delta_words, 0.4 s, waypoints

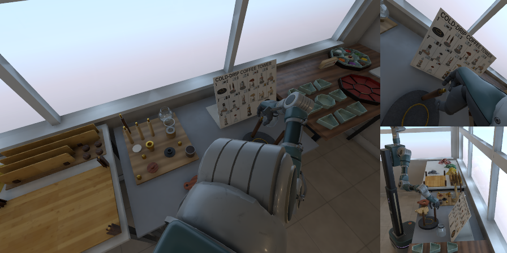R 348 629 520, 0 100 -2, -25 2 97, 26, tips 15 18 124, 15 75 125, 6 44 74, -10 40 66, -21 39 59. Base. Head -61 53. Camera 804, 0 80 60, 100 0 0

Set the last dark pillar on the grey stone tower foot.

R left 37 up 60 away 3 tipaway 0 close 1t500500500i500500500m500500500r500500500l500500500 B500500500 E501500
